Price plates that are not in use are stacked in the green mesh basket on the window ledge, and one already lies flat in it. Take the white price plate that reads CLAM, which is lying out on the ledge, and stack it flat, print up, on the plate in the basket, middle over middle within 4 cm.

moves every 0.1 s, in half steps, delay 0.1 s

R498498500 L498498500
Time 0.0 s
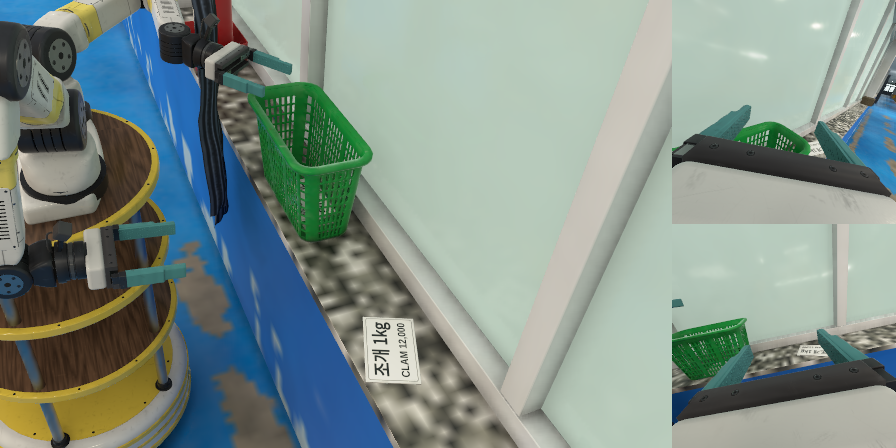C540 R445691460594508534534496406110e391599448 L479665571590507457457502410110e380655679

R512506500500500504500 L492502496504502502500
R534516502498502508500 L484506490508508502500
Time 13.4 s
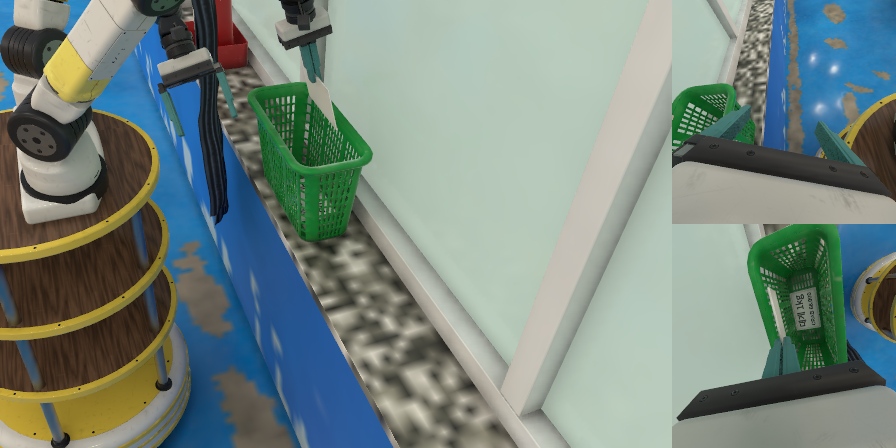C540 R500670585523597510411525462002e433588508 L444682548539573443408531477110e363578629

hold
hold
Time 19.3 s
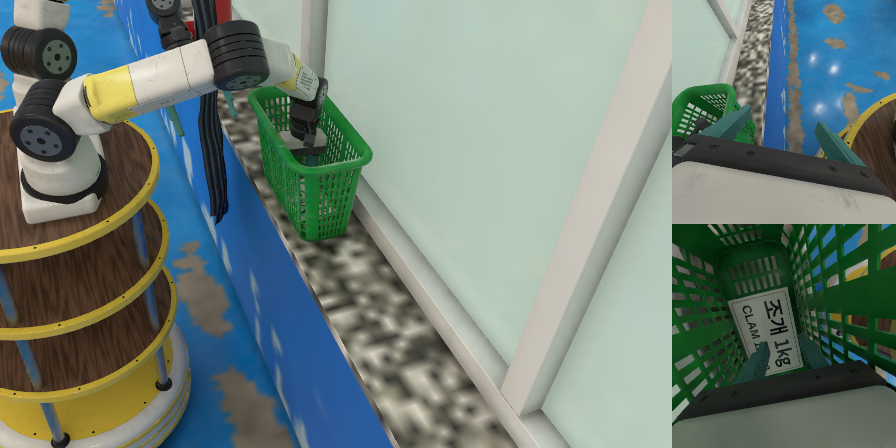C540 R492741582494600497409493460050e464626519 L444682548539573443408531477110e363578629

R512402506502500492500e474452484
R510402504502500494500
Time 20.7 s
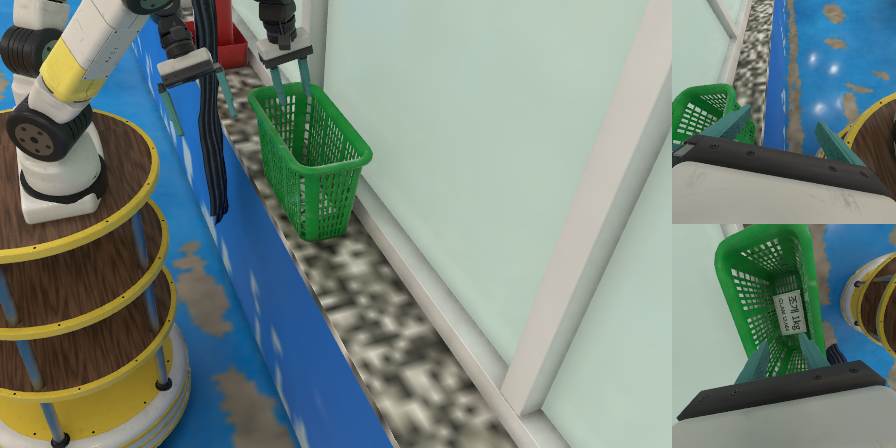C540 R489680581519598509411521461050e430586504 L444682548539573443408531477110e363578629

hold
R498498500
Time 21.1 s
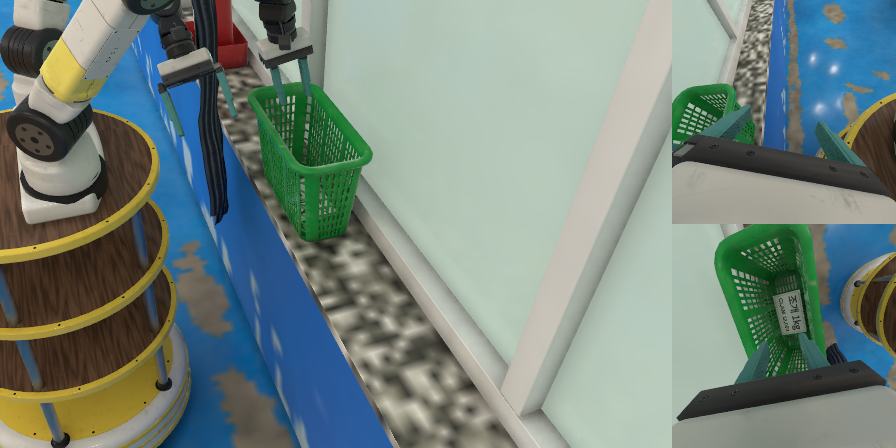C540 R489680581519598509411521461050e430586504 L444682548539573443408531477110e363578629

hold
hold
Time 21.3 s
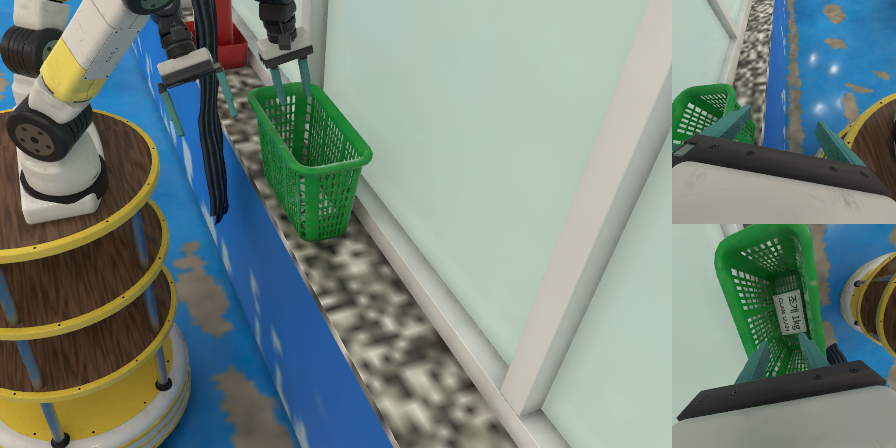C540 R489680581519598509411521460050e430586504 L444682548539573443408531477110e363578629

hold
hold
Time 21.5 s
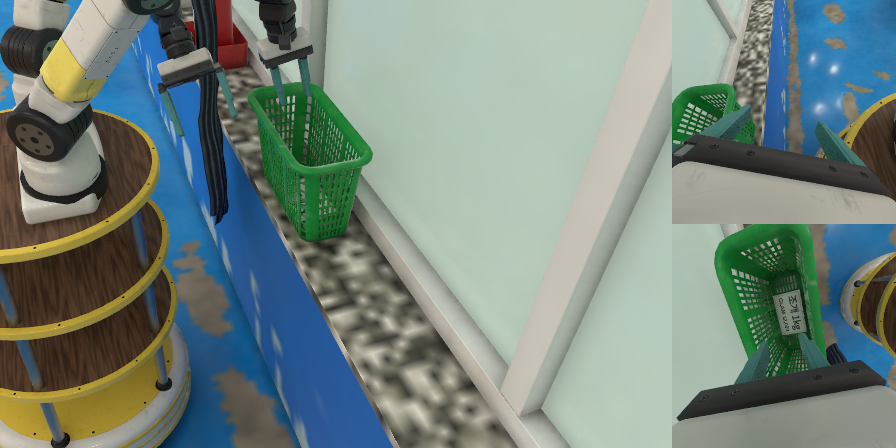C540 R489680581519598509411521460050e430586504 L444682548539573443408531477110e363578629

done
